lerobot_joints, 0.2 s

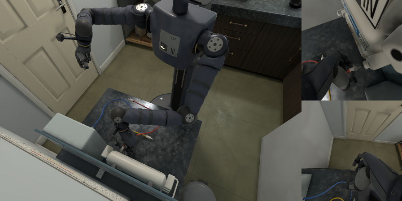R joints 83 59 -65 120 75 -112 156, 491 -275 255, 34 38 -86, -4 -91 -42, 20, tips 17 23 106, 17 71 108, 6 44 74, -10 40 66, -21 39 59. L joints 53 13 -53 77 26 -108 161, 628 116 45, 47 -25 -85, 30 -85 42, 3, tips 18 -34 106, 18 -57 108, 6 -46 62, -10 -43 55, -22 -43 50. Torso joints 717. Base. Camera 698 414 855, -40 -39 -83, -66 75 -4
{"right_j1.pos": 83.0, "right_j2.pos": 59.1, "right_j3.pos": -65.1, "right_j4.pos": 119.9, "right_j5.pos": 75.3, "right_j6.pos": -112.2, "right_j7.pos": 156.3, "right_grip.pos": 20, "right_thumb_x.pos": 16.8, "right_thumb_y.pos": 22.7, "right_thumb_z.pos": 106.4, "right_index_x.pos": 16.8, "right_index_y.pos": 70.9, "right_index_z.pos": 107.6, "right_middle_x.pos": 6.4, "right_middle_y.pos": 43.7, "right_middle_z.pos": 74.3, "right_ring_x.pos": -10.1, "right_ring_y.pos": 40.3, "right_ring_z.pos": 65.9, "right_little_x.pos": -21.4, "right_little_y.pos": 38.5, "right_little_z.pos": 59.2, "left_j1.pos": 52.9, "left_j2.pos": 12.6, "left_j3.pos": -53.1, "left_j4.pos": 76.9, "left_j5.pos": 25.9, "left_j6.pos": -108.1, "left_j7.pos": 161.4, "left_grip.pos": 3, "left_thumb_x.pos": 18.0, "left_thumb_y.pos": -33.7, "left_thumb_z.pos": 106.2, "left_index_x.pos": 18.4, "left_index_y.pos": -56.9, "left_index_z.pos": 108.3, "left_middle_x.pos": 6.3, "left_middle_y.pos": -45.7, "left_middle_z.pos": 62.4, "left_ring_x.pos": -9.9, "left_ring_y.pos": -43.3, "left_ring_z.pos": 55.0, "left_little_x.pos": -22.2, "left_little_y.pos": -42.6, "left_little_z.pos": 50.0, "t1.pos": 717.2, "forward.pos": 0.0, "left.pos": 0.0, "turn_left.pos": 0.0}

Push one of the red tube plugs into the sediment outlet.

{"right_j1.pos": 83.0, "right_j2.pos": 59.1, "right_j3.pos": -65.1, "right_j4.pos": 119.8, "right_j5.pos": 75.3, "right_j6.pos": -112.2, "right_j7.pos": 156.3, "right_grip.pos": 21, "right_thumb_x.pos": 16.9, "right_thumb_y.pos": 22.9, "right_thumb_z.pos": 106.8, "right_index_x.pos": 16.7, "right_index_y.pos": 71.4, "right_index_z.pos": 107.6, "right_middle_x.pos": 6.4, "right_middle_y.pos": 43.7, "right_middle_z.pos": 73.8, "right_ring_x.pos": -10.1, "right_ring_y.pos": 40.1, "right_ring_z.pos": 65.2, "right_little_x.pos": -21.1, "right_little_y.pos": 38.5, "right_little_z.pos": 59.2, "left_j1.pos": 53.5, "left_j2.pos": 12.3, "left_j3.pos": -52.9, "left_j4.pos": 75.1, "left_j5.pos": 25.8, "left_j6.pos": -107.1, "left_j7.pos": 160.5, "left_grip.pos": 0, "left_thumb_x.pos": 19.9, "left_thumb_y.pos": -46.9, "left_thumb_z.pos": 99.0, "left_index_x.pos": 21.5, "left_index_y.pos": -42.6, "left_index_z.pos": 99.8, "left_middle_x.pos": 6.3, "left_middle_y.pos": -45.7, "left_middle_z.pos": 62.5, "left_ring_x.pos": -10.2, "left_ring_y.pos": -43.7, "left_ring_z.pos": 55.6, "left_little_x.pos": -21.8, "left_little_y.pos": -42.6, "left_little_z.pos": 50.0, "t1.pos": 717.2, "forward.pos": 0.0, "left.pos": 0.0, "turn_left.pos": 0.0}
